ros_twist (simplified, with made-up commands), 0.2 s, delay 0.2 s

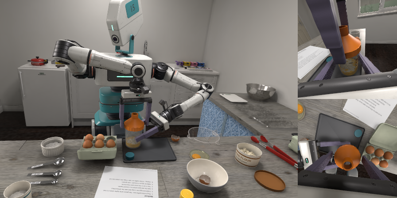R 398 4 119, 0 0 -100, 4 -100 0, 112. L 396 5 61, 19 -92 -34, -98 -20 0, 81. Base. Camera 1180 -193 537, -89 30 -34, 28 96 8

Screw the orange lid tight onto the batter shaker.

right_twist: {linear: {x: 0.000, y: 0.000, z: 0.000}, angular: {x: 0.00, y: 0.00, z: 2.01}}
right_gripper: {position: 0.112}
left_twist: {linear: {x: 0.000, y: 0.000, z: 0.000}, angular: {x: 0.00, y: 0.00, z: 0.00}}
left_gripper: {position: 0.064}
cmd_vel: {linear: {x: 0.000, y: 0.000}, angular: {z: 0.00}}
